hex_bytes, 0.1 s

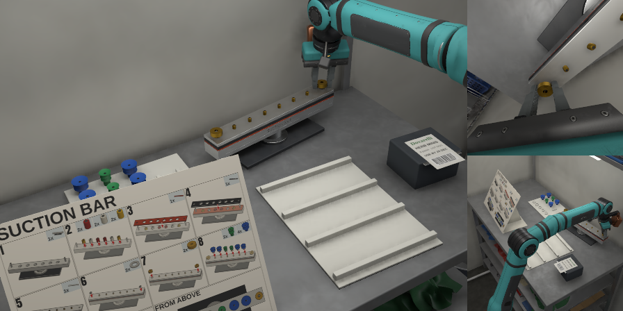R 199 742 1335, -1 98 20, -100 0 -6, 27. Base. Camera 849, -3 59 81, 100 4 0

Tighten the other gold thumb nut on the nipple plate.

7FF806800886800A81FFB800800800
